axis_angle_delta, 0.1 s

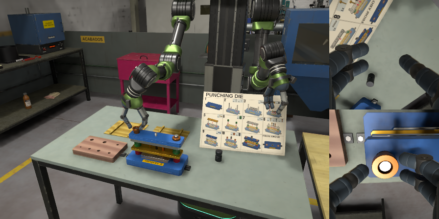R 718 -190 1055, -1 7 -100, -17 98 7, 37, tips 0 -28 146, 12 26 146, -12 26 146. L 463 341 1122, 0 0 -100, 77 64 0, 37, tips 0 27 146, 12 -27 147, -12 -27 147. Base. Camera 1512 340 1540, -82 -40 -40, -43 90 -2

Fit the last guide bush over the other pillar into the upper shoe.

right position: -0.1 -0.1 0.1; gripper: 3.7; thumb: 0.0 0.0 0.0; index: 0.0 0.0 0.0; middle: 0.0 0.0 0.0
left position: 0.0 0.0 0.0; gripper: 3.7; thumb: 0.0 0.1 0.0; index: 0.0 0.0 0.0; middle: 0.0 -0.1 0.0
base: 0.0 0.0 0.0
